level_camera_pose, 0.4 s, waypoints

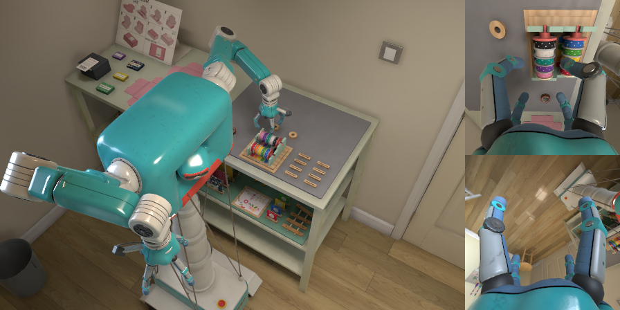R -187 934 472, 0 100 0, 55 0 83, 126, tips 0 -73 123, 72 0 123, 0 72 123, -72 0 123. L 111 1293 1298, 0 100 1, 19 1 -98, 76, tips 0 45 123, 45 0 123, 0 -45 123, -45 0 123. Base. Camera 1443, -2 75 66, 100 3 0
R453733368500600500555500583126t500500500i500500500m500500500r500500500 L528823575500600501519501402076t500500500i500500500m500500500r500500500 B500500500

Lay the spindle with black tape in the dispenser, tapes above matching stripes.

R453734368 L527822574499600500519500402076
